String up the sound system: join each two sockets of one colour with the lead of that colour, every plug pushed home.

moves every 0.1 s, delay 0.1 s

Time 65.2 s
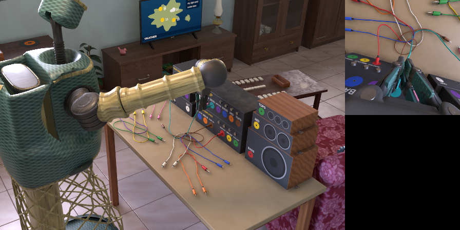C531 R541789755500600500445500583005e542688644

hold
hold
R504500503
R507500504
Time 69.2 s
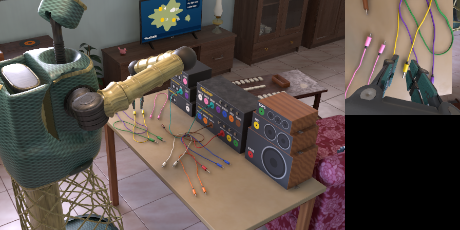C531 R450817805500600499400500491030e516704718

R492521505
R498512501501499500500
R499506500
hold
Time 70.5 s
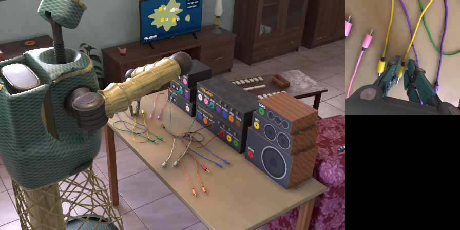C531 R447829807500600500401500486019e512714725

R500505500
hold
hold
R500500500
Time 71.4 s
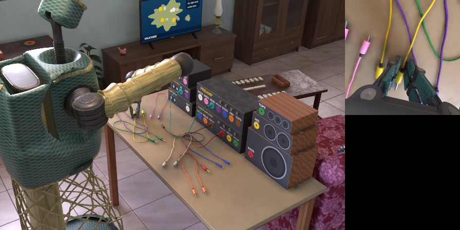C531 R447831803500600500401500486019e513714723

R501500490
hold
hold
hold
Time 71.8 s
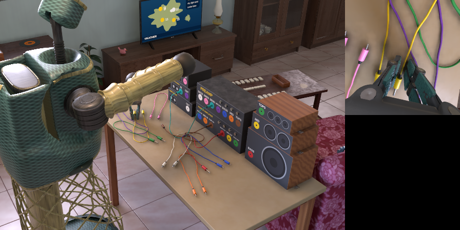C531 R448831800500600500401500487019e515713721

R500500498
R501500495
hold
hold
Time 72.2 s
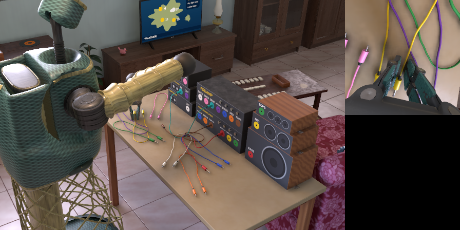C531 R448831798500600500401500487019e515713721

hold
R499500501
R499500502
R500500502
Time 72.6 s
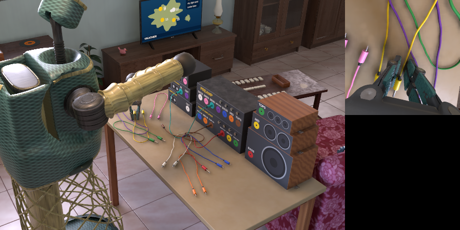C531 R448831799500600500401500486019e515713720

R500500501500500500481
hold
hold
hold
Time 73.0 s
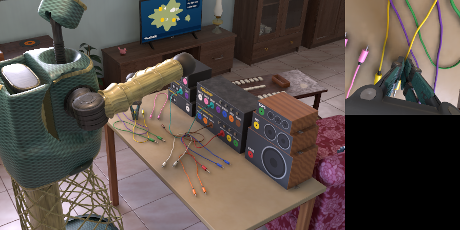C531 R448831799500600500401500486005e515713721

R500497500
R500484502500501500500
R501468502500503500500
R505454494500506500500e506467485
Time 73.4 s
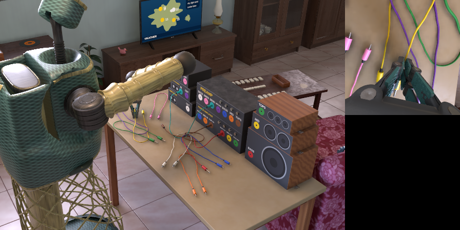C531 R448826799500600500401500488005e515711720

R511447484500509500500e511460475
R519449471500510501500
R525457461499511501500
R531467455499512500500
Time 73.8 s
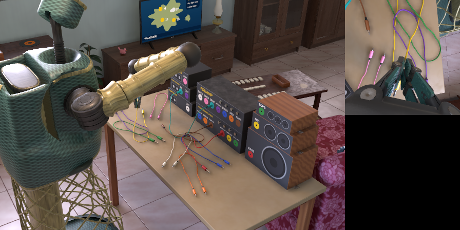C531 R454805790500600501400500501005e520696710

R535475453499513500500
R538482452499514500500
R542487451499515500500
R545492452499515500500
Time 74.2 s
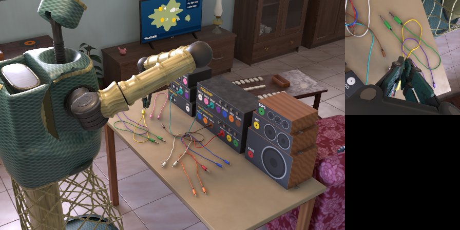C531 R469794770500600501402500521005e531685686

R546496453499515500500
R548501455498516500500
R549503457499516500500
R551506459499515500500
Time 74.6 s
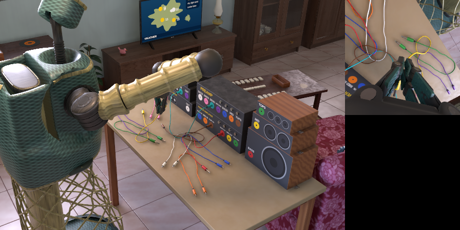C531 R490793751500600500410499543005e538682659

R552509460499515500500
R552511462499515499500
R553513465499515499500
R554516467499514499500
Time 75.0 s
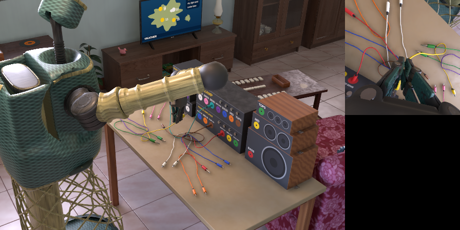C531 R512797734499600500421499562005e542685634

R554519470500513500500
R554522472500512500500
R554525475499512499500e502520475
R551528481499511499500
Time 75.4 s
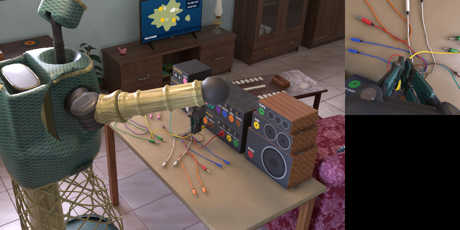C531 R536806721499600500435499576005e543692617

R546530486500509499500
R535529492500506499500
R523526497500503499500
R516515504
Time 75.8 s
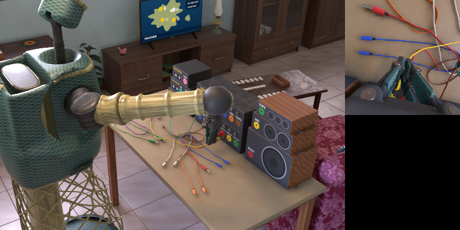C531 R554818716498600500444500583005e544700613

R511505507
R506499505
hold
hold
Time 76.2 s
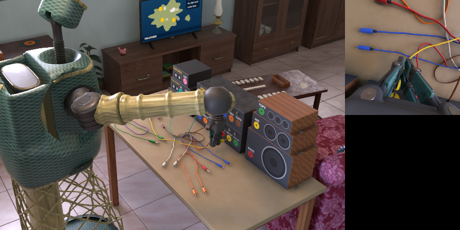C531 R558821718499600500445500583005e545703616

hold
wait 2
R500500502500503500500
R501500504500505500500
R502500504
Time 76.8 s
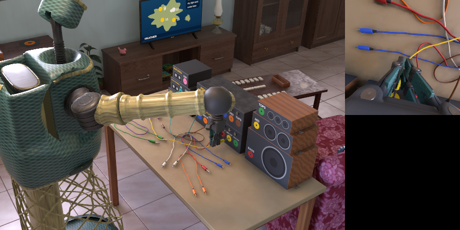C531 R558821718499600500446500584005e545702616

R502500504
R504500503
R505499503
R503499502
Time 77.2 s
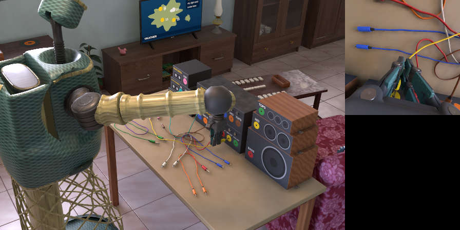C531 R560821720499600500448500586005e545703618

hold
hold
R504500503
R508500506
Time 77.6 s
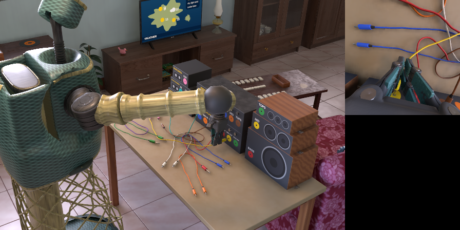C531 R560821720499600500448500586005e545703618

R510500507
R511499508
R511499508
R513499509
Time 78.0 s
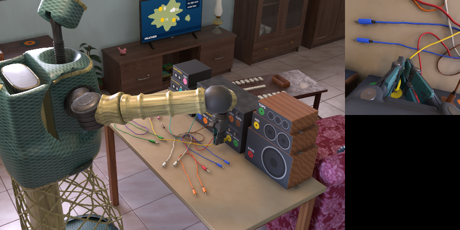C531 R563821722498600499448500586005e546704621

R510500507
hold
hold
R502500502
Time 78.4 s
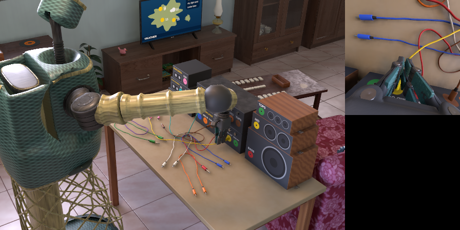C531 R566821723498600499448500586005e546704623

R499499500501500498524
R499499500
hold
hold
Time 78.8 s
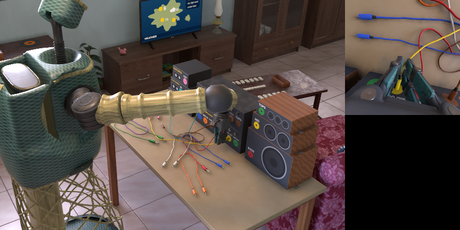C531 R565821724499600499448500586020e546704622

R498498499500501500500
R494492496500507500500
R490483492500514500500
R488477487500522500500
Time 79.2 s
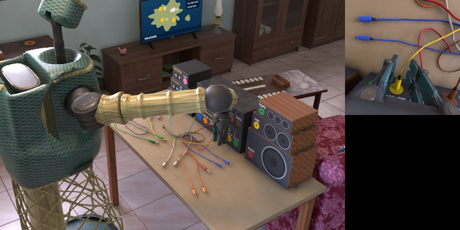C531 R564820723499600499452500588030e546702621

R488477482500529500500
R493481478500532500500
R498487476500533500500
R503497475500533500500
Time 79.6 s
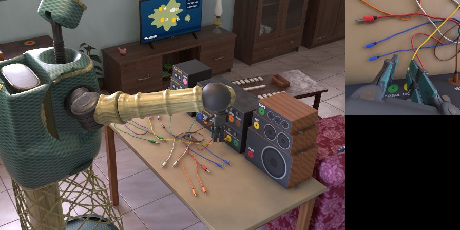C531 R560810715500600500490500600030e543696611

R507506476499533500500
R509514478499533500500
R509519482500533500500
R507524487500530500500e501511494
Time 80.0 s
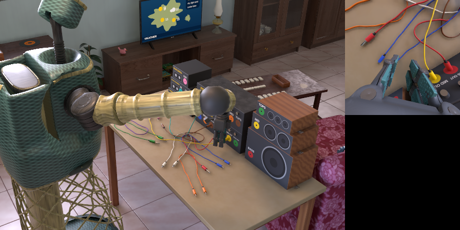C531 R563812705500600500540500592030e541696603

R505524492499525500500
R502521496499518499500
R501516499500512499500
R500509499500506500500
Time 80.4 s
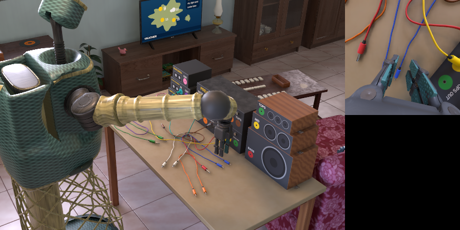C531 R565822701500600500571500570030e542700603

R500504500500502500500
hold
hold
R499500500
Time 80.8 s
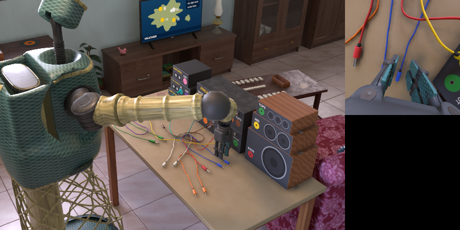C531 R566825700500600500575500566030e542701604

hold
R499501500500500500488
R500505501
R500509501
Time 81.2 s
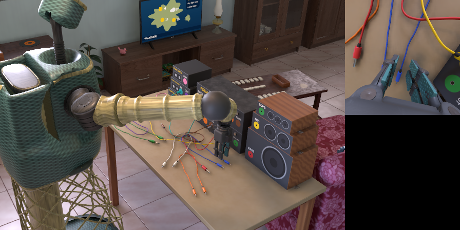C531 R565825700500600500575500566029e542701604

R499511500
R499511500
R500508500
R500505501
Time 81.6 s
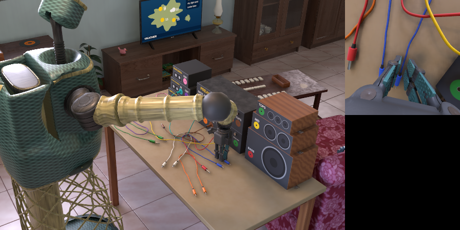C531 R565830700500600500575500566018e543703605

hold
hold
R498501501
R497501502
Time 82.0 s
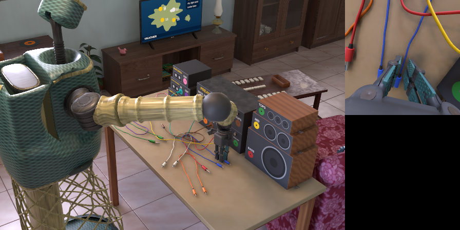C531 R565831701500600500575500566018e543704606

R497501502
R498501502500499500482
hold
hold
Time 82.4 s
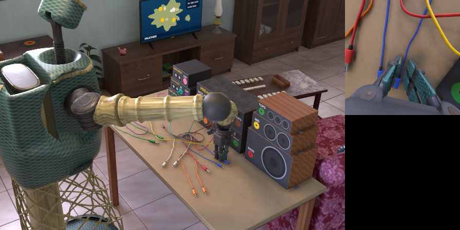C531 R565831701500600500575500566018e543704606

hold
R499498500
R499486500500495500500
R498472502500488500500
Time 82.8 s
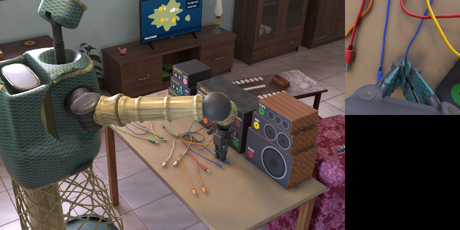C531 R565831701500600500575500567005e543704606

R495461505500479500500
R493456507500471500500
R490458511499467501500
R488462514499467501500
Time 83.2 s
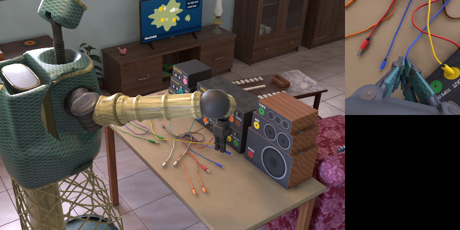C531 R563816703500600501551499586005e541697602

R485466517500467501500
R483469519500466501500
R481472523500466500500
R480474527500467500500
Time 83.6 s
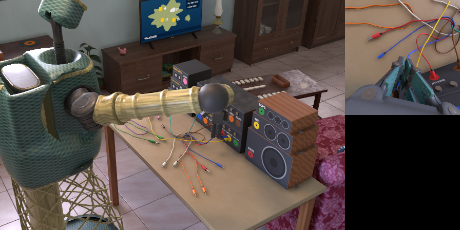C531 R557801709499600500503500600005e540691603

R483477532500469500500
R488481535500471501500
R498489532500478501500
R509495526500485500500
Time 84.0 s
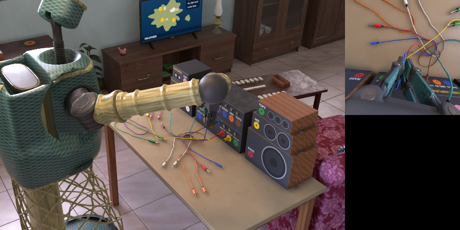C531 R549791723499600500457500590005e540687613

R513498517
R512500510500498500500
R507500504
hold
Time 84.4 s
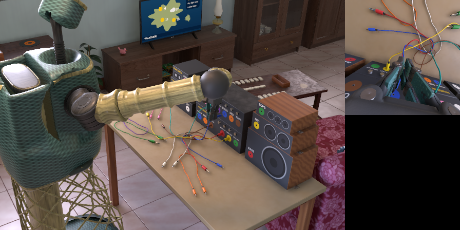C531 R554789731499600499445500583005e542687621

hold
hold
hold
R501499501
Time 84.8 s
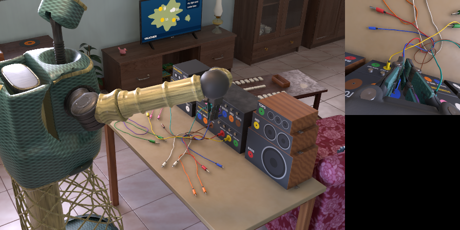C531 R554789731499600499445500583005e542687621

R503498502
R504499503
R504499503
R504500504
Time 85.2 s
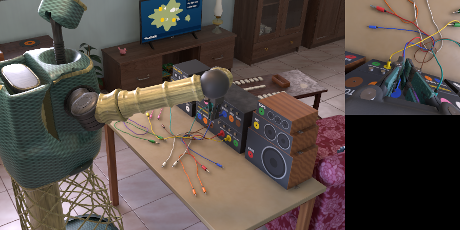C531 R556789732499600499445500583005e542687622

R504500504
R503499503501500499500
hold
hold
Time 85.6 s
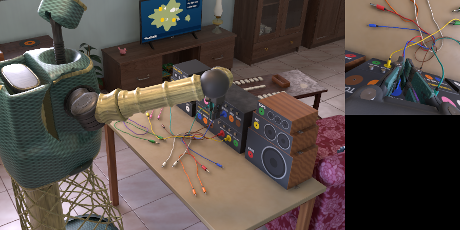C531 R557789733499600499445500583005e542688623

hold
R504500503
R506500505
R508500506
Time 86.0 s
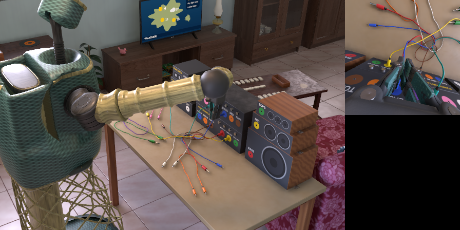C531 R557789733499600499445500583005e542688623

R510500507
R510500506
hold
hold
